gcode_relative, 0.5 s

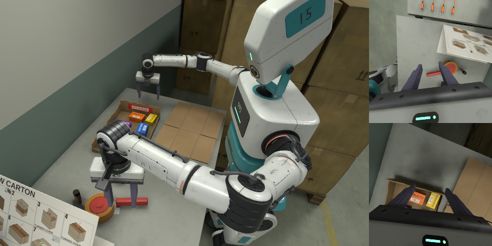R 523 -517 144, -1 -20 -98, -100 7 0, 100. L 522 292 292, 0 0 -100, 100 0 0, 55. Base. Camera 411 677 911, -8 -78 -62, -99 2 10

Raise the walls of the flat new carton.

T1 G91 G1 X0.7 Y0.9 Z-0.4
T2 G91 G1 X-0.7 Y0.8 Z-0.3
M100 (base) -82.7 -4.6 6.1
